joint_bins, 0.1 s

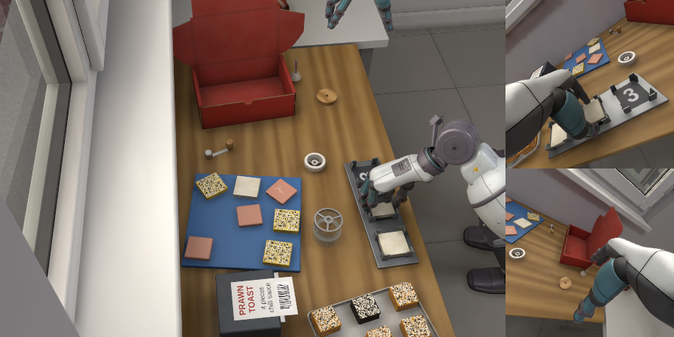R joints 152 19 -78 100 80 -100 79, 685 106 250, 0 0 -100, 100 0 0, 119, tips 21 -14 152, 30 130 154, 6 130 155. L joints 32 78 28 127 65 -89 46, 597 503 36, 3 0 -100, -95 -30 -3, 32, tips 22 -22 153, 22 -93 154, 9 -54 85. Torso joints 269. Base. Camera 767 1375 1182, 10 -63 -77, -99 -14 -1

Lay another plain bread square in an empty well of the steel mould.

128 128 128 128 128 128 128 255 128 128 128 128 128 128 128 128 128 128 128 128 128 128 128 128 36 128 128 128 128 128 128 128 128 128 128 128 128 128
